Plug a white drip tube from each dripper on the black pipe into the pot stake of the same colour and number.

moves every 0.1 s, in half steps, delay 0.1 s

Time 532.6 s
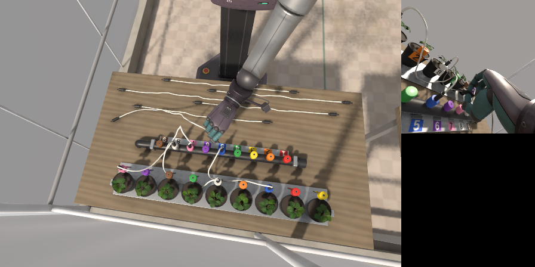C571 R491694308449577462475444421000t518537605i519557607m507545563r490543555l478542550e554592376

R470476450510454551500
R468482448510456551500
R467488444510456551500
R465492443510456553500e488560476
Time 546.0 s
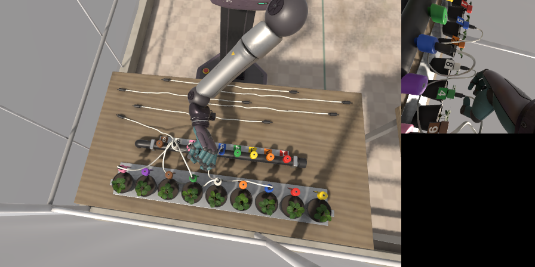C571 R480691292445541427570474433009t518530606i518565608m506543575r490540566l479539560e543613366

R513446623513532478500e547398539
R508450628511530478500
R504452629513530478500
R485458622513532478500
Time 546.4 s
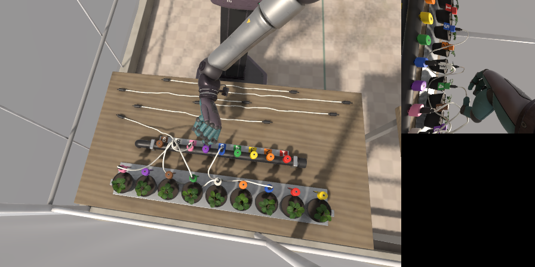C571 R481683311440551439555472422009t518530606i518565608m506543575r490540566l479539560e550595373

R452466607515534477500
R416478584515536477500
R386492559513534478500
R373502542513532478500
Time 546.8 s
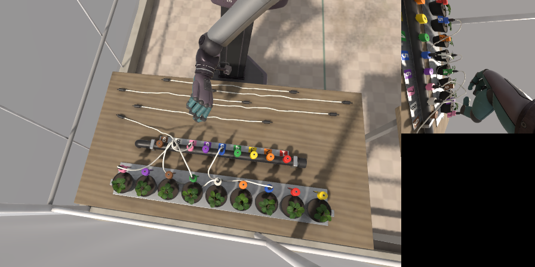C571 R467680328437565458532473409009t518530606i518565608m506543575r490540566l479539560e544583377

R366508533511530480500e411490486
R366514533511530480500e409496488
R367522531511530480500e407506486
R371532530511530480500e403512487
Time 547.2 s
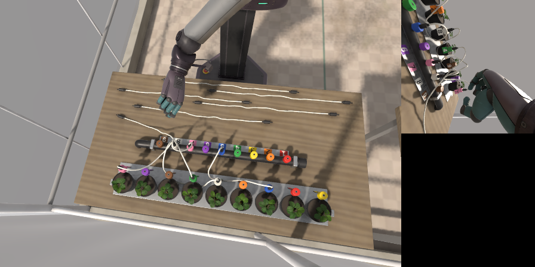C571 R447683333439574472514476404009t518530606i518565608m506543575r490540566l479539560e528582374

R375542530513532480500e403520489
R377554530513532478500e401528491
R381562529513532478500
R385566528511532478500
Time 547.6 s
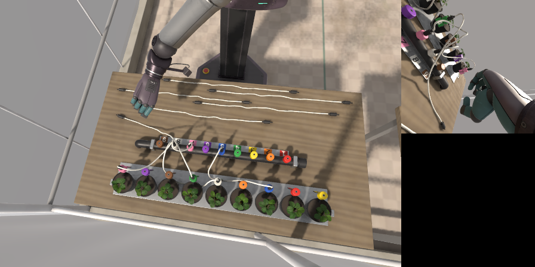C571 R426692338446583489493483402009t518530606i518565608m506543575r490540566l479539560e511586373

R389570528511530480500
R391574527511530480500
R391578527511530480500
R397574526511528482500
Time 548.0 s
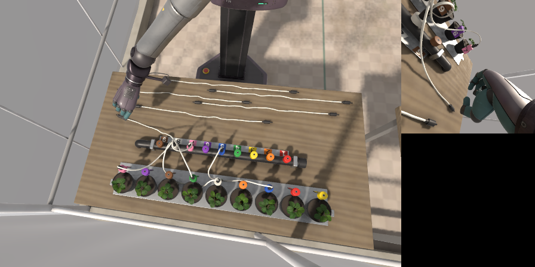C571 R404707344458590507471493405009t518530606i518565608m506543575r490540566l479539560e491593375

R409570525510524484500
R428558521506518489500
R450546518503512493500
R472532513501508496500
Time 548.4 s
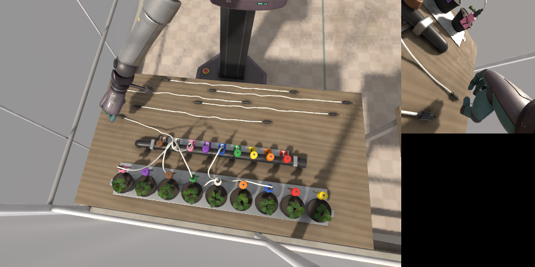C571 R393717348465593514461499408009t518530606i518565608m506543575r490540566l479539560e474600381

hold
hold
hold
hold
hold
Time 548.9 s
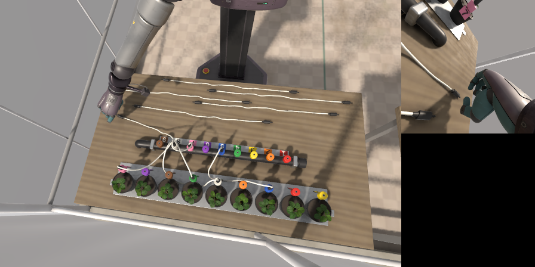C571 R392719348466593515460500408009t518530606i518565608m506543575r490540566l479539560e472602382

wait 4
R504496501
hold
hold
hold
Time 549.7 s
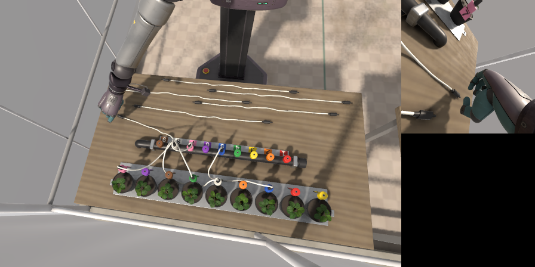C571 R392719348466593515460500408009t518530606i518565608m506543575r490540566l479539560e472602382

hold
R504514499
R506528497
R508540497e513544478
R506540499e511544480
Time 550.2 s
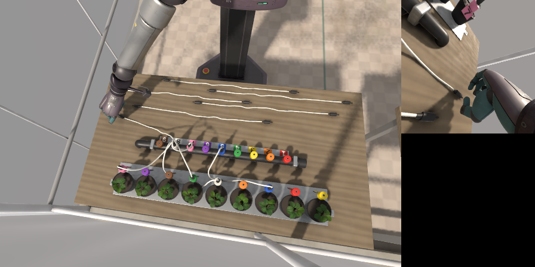C571 R393724348466593515460500408009t518530606i518565608m506543575r490540566l479539560e473606380

R506536499e509542482
R504530501500500502500e504532489
R504526501e501526494
R502520502e499522496
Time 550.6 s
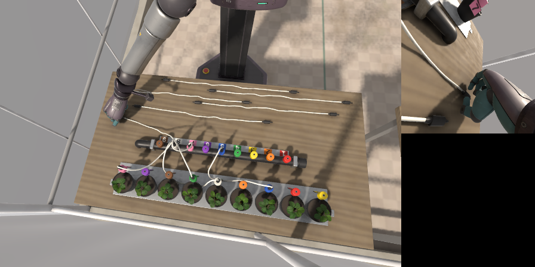C571 R393729347466593515460500408009t518530606i518565608m506543575r490540566l479539560e474611378

R500512502e500514498
Re500508498
hold
R502502502
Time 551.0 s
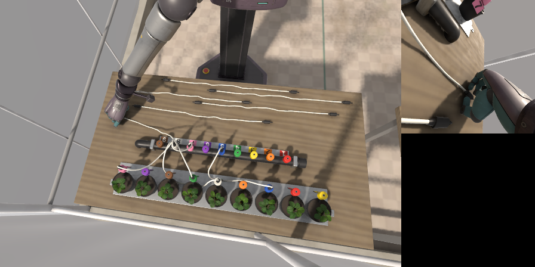C571 R393730347465593515460500408009t518530606i518564607m506543575r490540566l479539560e474613378

hold
Rt499505501i500496501
hold
Rt500504500
Rt500502500i500495500
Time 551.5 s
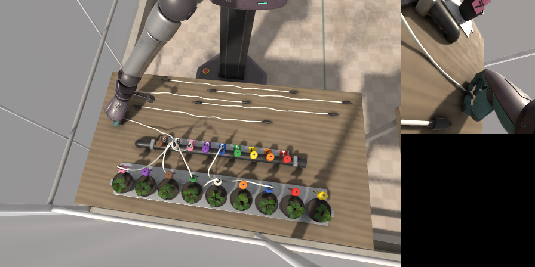C571 R393730347465593515460500408003t517534607i518561608m506543575r490540566l479539560e474613377

hold
Rt500497500i500498500
Rt502509494i502490494m500500498r500500498l500500499
Rt503521486i504480486m500500497r500500497l500500497
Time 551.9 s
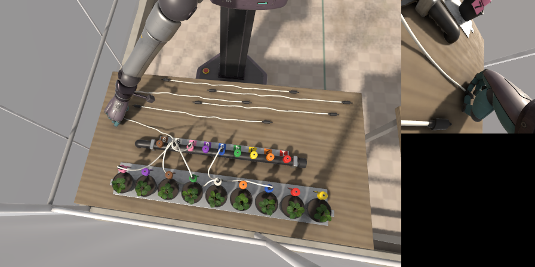C571 R393730347465593515460500408001t518535605i518558607m506543573r490540565l479539559e474613377

Rt504529479i506475480m500500497
Rm500500497r500500497l501500497
Rt504527481i506474479m500500497r500500497
Rt505526482m500500497l501501498
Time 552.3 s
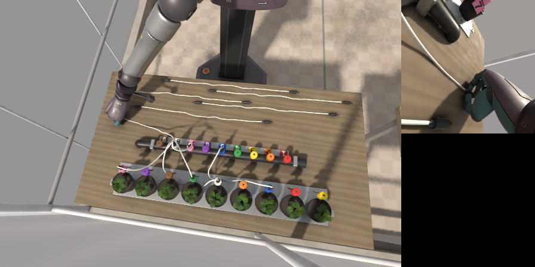C571 R393730347465593515460500408000t517538604i519558607m506543570r490540562l479539556e474613377

R501502504m500500497r500500497l500500498
Rm500500497l500500498
hold
Rm500500497r500501497l500501498
R501496504
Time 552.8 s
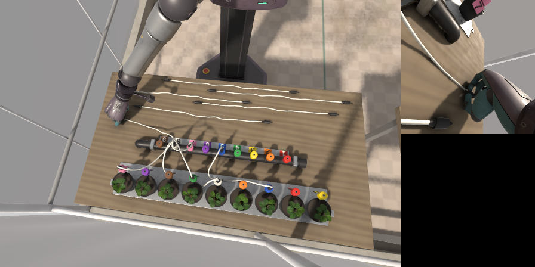C571 R393730347465593515460500408000t518538604i519558607m506543566r490540559l479540553e474613377

R501484504
R503472504m500501498r500501499l500501499
R506462501t504522485i506475482r500501499l500501499
R516456498496502499500t503519488i505478485m500501497r500501498l500501498
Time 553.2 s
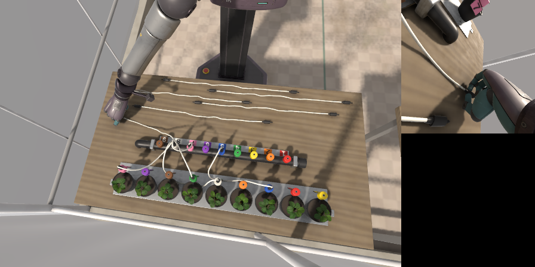C571 R393726347465593515460500408000t518538605i518558607m506544563r490541557l478542551e474610378

R524452496491504493500t502515491i504481488r500501498
R535438492482508489500t502511494i503485491m500501498
R547420491477512483500i503486491m500501500r499502499
R559404489473516482500e522402527
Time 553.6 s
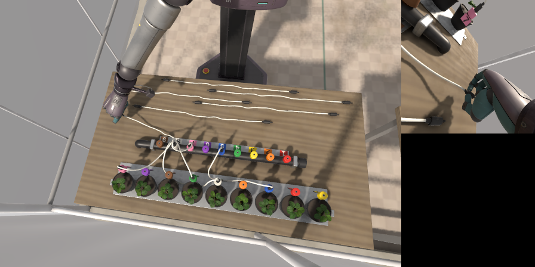C571 R399717346471595509456495410000t518537605i519558608m506545561r490542555l478542550e476599380

R569394487468518479500e530394534
R575390486466520477500t502513493i503485490m500500501r500500501l500500501
R579388486466520477500t502516491i504482488
R582390483466518477500t503519488i505480485
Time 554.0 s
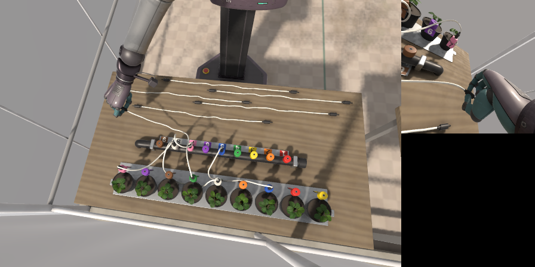C571 R413696342485598490443483419000t518537605i518558607m506546562r490543556l478542551e482580386

R586394482466518477500t503522486i505477482
R594404479464518475500t504525483i506475479
R600412478464520475500t505527481i507474477
R607424475464520475500
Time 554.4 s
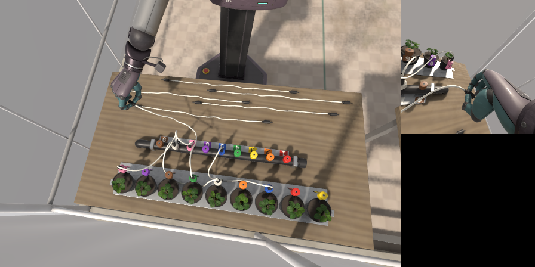C571 R427681338495596472433476429000t518537605i519558607m506546562r490543556l478542551e490565395

R615434472464520475500t504525483i506474479
R621446471464520475500t503521486i505477482m500500499r500501499l500500499e573462513
R623458468466520477500t503517490i505480486r500501498l500501499
R627470468466518477500t502513493i503484489m500500498
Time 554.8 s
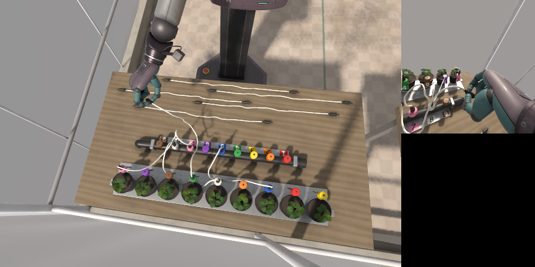C571 R448670332504588453422473444000t518537605i519558607m506546561r490544555l477542550e502558398

R628478466466518477500t502511495i503486491m500500499
R630488465464520475500m500500501r500500501l501499500
R630496463459522474500
R630508461459522474500
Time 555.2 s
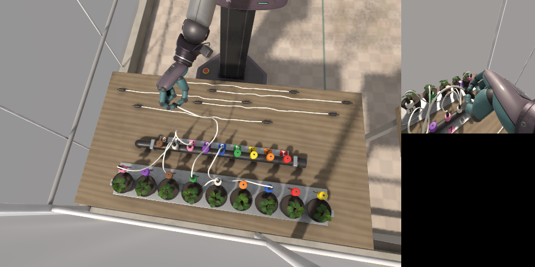C571 R471667325509575434412475460000t518536606i518558608m506546562r490544555l478542550e514557396

R627522460464520475500
R619542457466518477500e563560435
R606564455468518479500
R596584454466518479500
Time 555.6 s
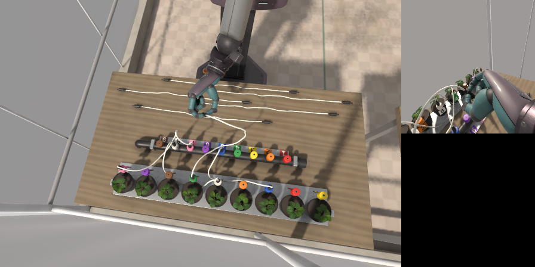C571 R494674316509556417404482477000t518536606i518558608m506546562r490544555l478542550e524566386

R590596455466520479500
R586602456466520477500
R584602456464520477500
R574598456466518477500
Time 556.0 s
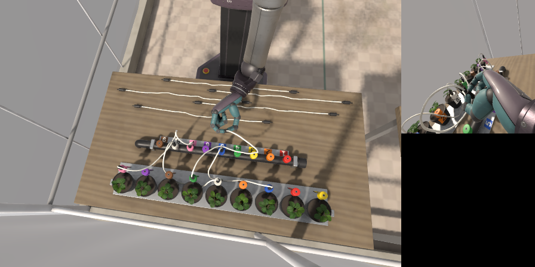C571 R507689308506539408401490490000t518536606i518558608m506546562r490544555l478542550e532588371

R560590456471516480500
R538576460479512485500
R521558464486508490500
R506536475491504495500t502513493i503485489r500499500l500500501
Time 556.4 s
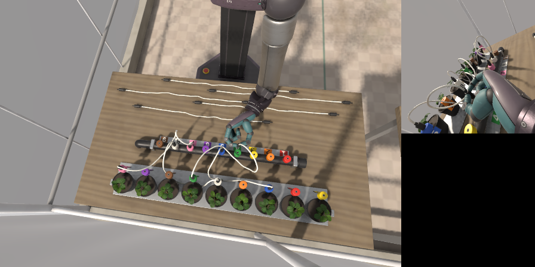C571 R516703300501525403400499499000t518536606i518558608m506546562r490544555l478542550e536608365

Rt502512494i503486490
R497504496
hold
hold
hold
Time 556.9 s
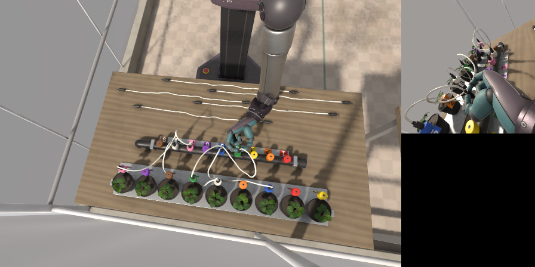C571 R516705298500523403400500499000t518536605i519558607m506546562r490543556l478542551e536611365

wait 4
R496498503
hold
hold
R496504503497500496500
R494508503497500494500
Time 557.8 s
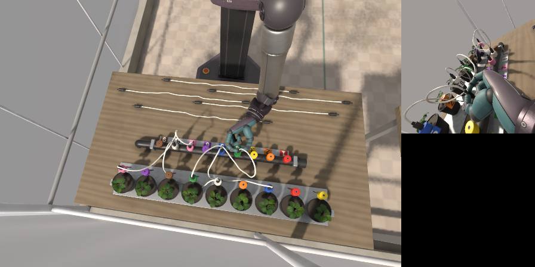C571 R516705298501523403400500499000t518536605i519558607m506546562r490543556l478542551e536611365

R494512503497500494500
R496510501497500494500
R498510500
R498508502
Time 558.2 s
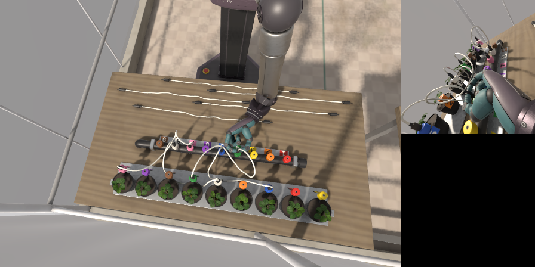C571 R515707298501521402400503499000t518536605i519558607m506546562r490543556l478542551e535613364

R499508504
R499508504
R499510504
R499512504t502513494i503484489
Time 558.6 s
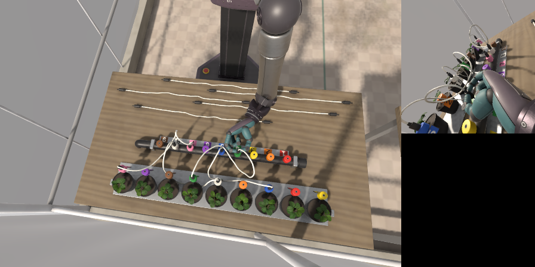C571 R515709298501521402400503499000t519536605i519557607m506546562r490543556l478542551e535614364

Rt502516492i503482486
Rt502519489i504480484
Rt503522487i506478481
Rt503525484i506476478
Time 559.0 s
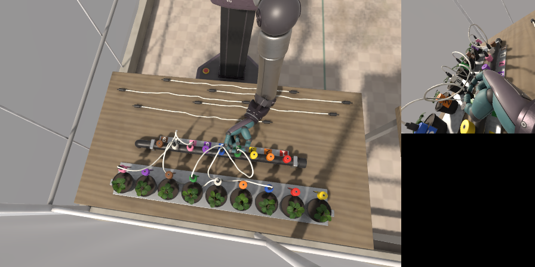C571 R515709298501521402400503500000t519537605i519558607m506546562r490543556l478542551e535615364

Rt503527482i507474476
hold
hold
R503506506502500510500
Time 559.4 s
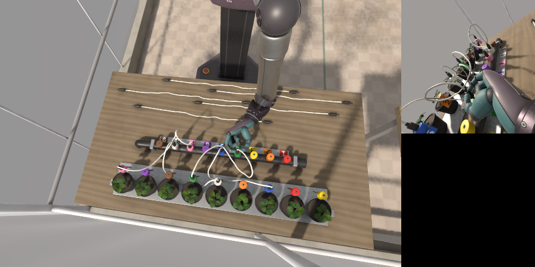C571 R515709298501521402400503499000t519537605i518558607m506546562r490543556l478542551e535615364

R505508507501500518500
R507514507501500520500
R507520507501502516500
R507524505500514512500
